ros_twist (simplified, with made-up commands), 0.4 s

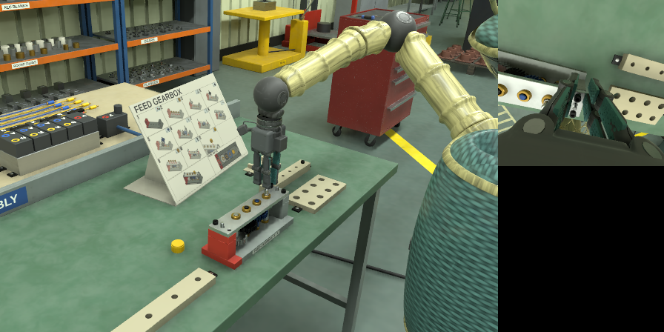R 595 53 935, 0 -1 -100, -2 -100 1, 20. Base. Camera -40 1022 1527, 52 -73 -44, -80 -60 4

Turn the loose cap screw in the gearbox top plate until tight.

twist: {linear: {x: -0.016, y: 0.038, z: 0.001}, angular: {x: 0.00, y: 0.02, z: 2.10}}
gripper: {position: 0.000}
cmd_vel: {linear: {x: 0.000, y: 0.000}, angular: {z: 0.000}}
